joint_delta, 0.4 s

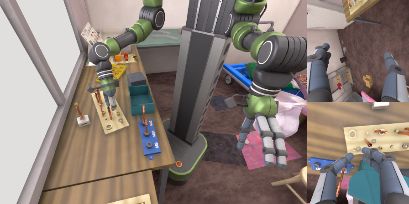R joints -2 -6 89 36 -70 101, 438 -159 139, 2 -6 -100, -34 -94 5, 19, tips 0 -19 146, 12 17 147, -12 17 146. L joints 29 -23 122 0 -94 1, 379 388 273, 62 35 -70, -61 -35 -71, 126, tips 0 75 145, 12 -74 147, -12 -74 147. Torso joints 843. Base. Camera 697 317 601, -58 -49 -65, -65 76 1

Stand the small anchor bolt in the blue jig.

R640528445511454394499t500500500i500499500m500501500 B500500500
